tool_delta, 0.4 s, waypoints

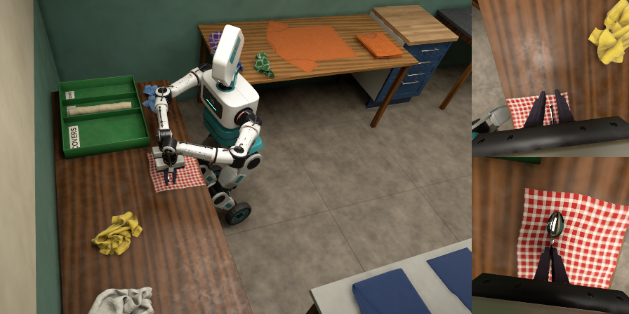R -183 1589 1285, 0 100 0, 95 0 31, 7. L -138 1468 1107, 0 100 0, -95 0 -32, 24. Base. Camera 1606, 9 74 66, 99 -12 0

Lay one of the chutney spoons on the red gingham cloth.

R500500500499500499514 B500500500
